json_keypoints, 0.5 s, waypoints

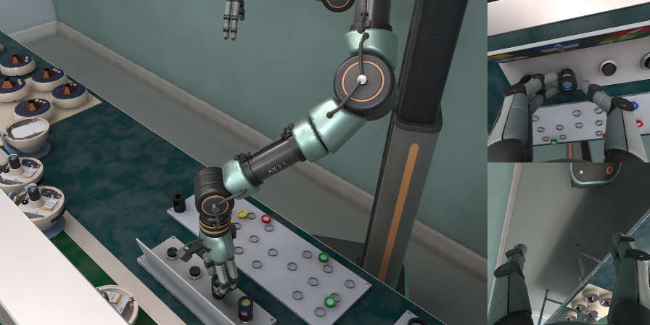R 432 -237 266, 0 0 -100, 0 100 0, 126, tips 0 -75 146, 12 74 147, -12 74 147. L 272 557 56, 0 -1 -100, 71 -70 1, 33, tips 0 26 145, 12 -25 147, -12 -25 147. Base. Camera 61 1229 893, 18 -77 -61, -97 -23 1
{"right": {"points": [432.6, -236.5, 385.7, 432.4, -309.8, 265.9, 432.4, -163.7, 265.6], "thumb": [0.0, -74.9, 145.6], "index": [11.5, 73.6, 146.7], "middle": [-11.5, 73.6, 146.7]}, "left": {"points": [271.8, 558.5, 176.3, 290.6, 538.7, 56.5, 252.6, 576.0, 56.2], "thumb": [0.0, 25.7, 145.3], "index": [11.5, -24.5, 146.5], "middle": [-11.5, -24.6, 146.7]}, "base": [0.0, 0.0, 0.000]}

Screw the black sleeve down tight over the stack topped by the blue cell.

{"right": {"points": [432.5, -236.5, 385.7, 432.5, -309.8, 265.8, 432.4, -163.7, 265.6]}, "left": {"points": [271.6, 559.4, 176.6, 297.9, 561.7, 56.5, 245.1, 555.5, 56.6], "thumb": [0.0, 25.3, 145.3], "index": [11.5, -24.1, 146.4], "middle": [-11.5, -23.8, 146.6]}}
